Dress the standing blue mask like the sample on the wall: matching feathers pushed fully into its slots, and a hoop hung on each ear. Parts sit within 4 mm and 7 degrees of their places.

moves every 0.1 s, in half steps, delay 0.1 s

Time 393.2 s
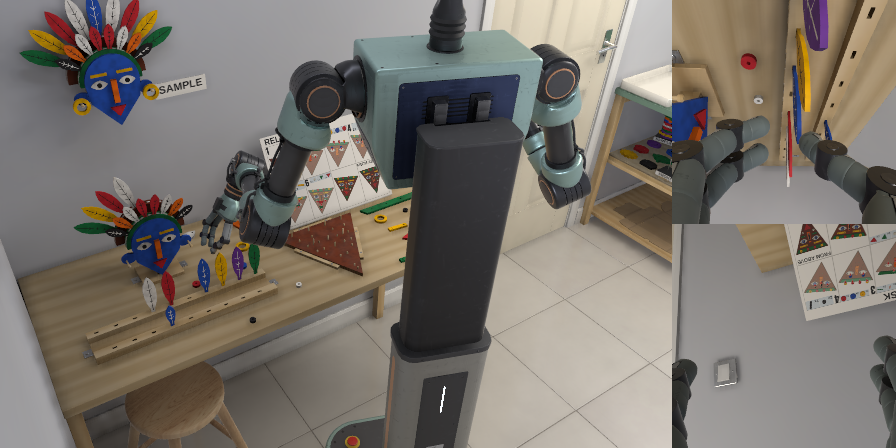C536 R580695663465561571407488464126t500425646i512574647m488574647e632705565 L413769579460587472554497416021t500520645i512481647m488481647e454703517

L475548469517502481500
L484542482512500486500
L494534492506500493500
L500520498
hold
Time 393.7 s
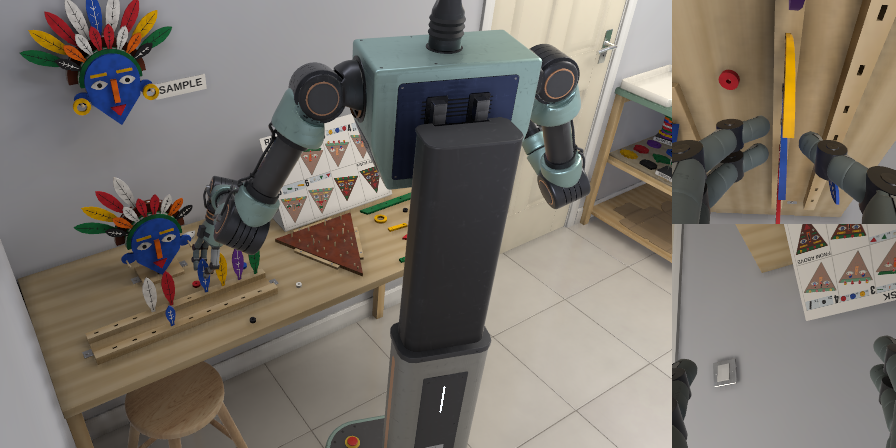C536 R579695663465561571407488464126t500425646i512574647m488574647e632705565 L409780574471594481553500415021t500520645i512481647m488481647e448700512

L500498498
hold
Lt500496500i500504500m500504500
L501500496i500505500m500505500
L501502496t500496500i500505500m500505500
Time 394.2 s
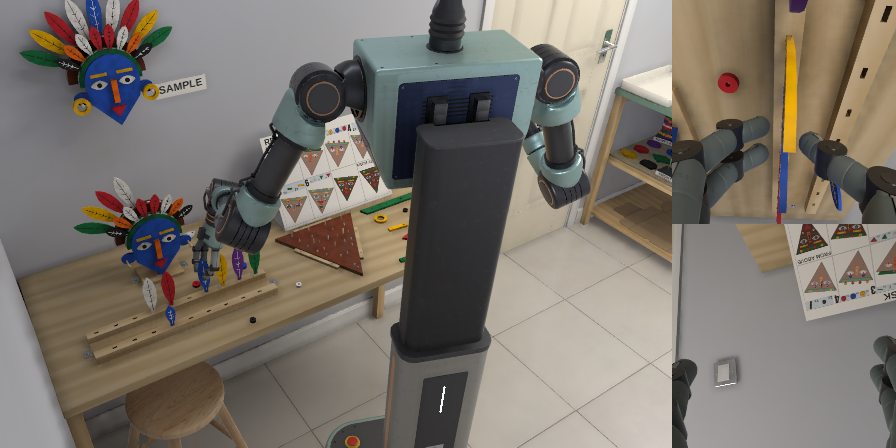C536 R579695663465561571407488464126t500425646i512574647m488574647e632705565 L409781574471594482553500415018t500518645i512483647m488482647e449700512

Lt500496500i500505500m500505500
Lt500496500i500505500m500505500
Lt500496500i500505500m500505500
Lt500496500i500505500m500505500
Lt500496500i500505500m500505500
